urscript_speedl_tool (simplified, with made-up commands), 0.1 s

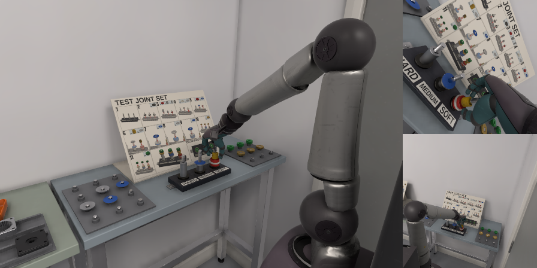R 60 370 876, 17 94 28, -76 -6 65, 33, tips 15 23 124, 24 71 126, 7 71 125, -10 42 63, -22 40 58. Base. Camera 428, 1 32 95, 100 -3 0

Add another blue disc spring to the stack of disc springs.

speedl(in_tool([-0.027, 0.003, -0.077, 0.00, 0.00, 0.00]), a=5)
rq_move(167)
set_thumb([0.000, 0.000, 0.000])
set_index([0.000, 0.000, 0.000])
set_middle([0.000, 0.000, 0.000])
set_ring([0.000, 0.000, 0.000])
set_little([0.000, 0.000, 0.000])
set_base([0.000, 0.000, 0.00])
